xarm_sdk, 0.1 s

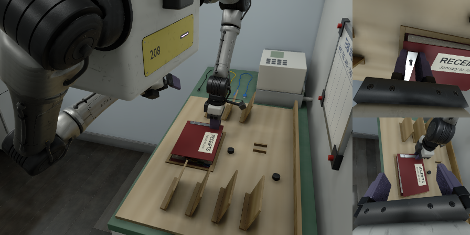R -92 275 285, 20 81 -55, 88 10 47, 94. L 33 460 67, -1 0 -100, 15 -99 0, 21. Base. Camera 364 -507 721, -40 75 -52, 89 46 -2
right.set_servo_cartesian([-91.8, 275.1, 285.0, 139.5, -43.6, 127.0])
right.set_gripper_position(850)
left.set_servo_cartesian([32.8, 460.2, 66.8, 179.9, 0.6, 8.7])
left.set_gripper_position(192)
base.move(0.0, 0.0, 0.0)

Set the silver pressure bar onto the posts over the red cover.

right.set_servo_cartesian([-91.9, 275.0, 285.1, 139.4, -43.6, 127.0])
left.set_servo_cartesian([32.8, 460.2, 66.0, 179.9, 0.5, 8.6])
left.set_gripper_position(288)
base.move(0.1, -0.2, 0.0)
